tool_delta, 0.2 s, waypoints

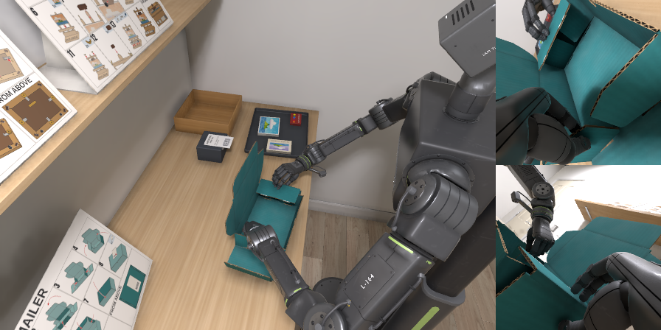R 133 889 824, -58 68 -46, -50 -74 -46, 31, tips 12 18 104, 18 62 106, 3 62 106, -11 59 102, -23 60 92. L 16 912 599, -36 93 7, -19 0 -98, 0, tips 13 -38 103, 14 -48 104, 6 -38 53, -9 -36 47, -18 -35 43. Base. Camera 1763, 1 69 73, 100 -1 0

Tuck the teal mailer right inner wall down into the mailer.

R505508501502496497483t501507499i500497499m500498499r500498500l500498500 L500501503499500500501t508476486i505524487m500500500r500500500l501501501
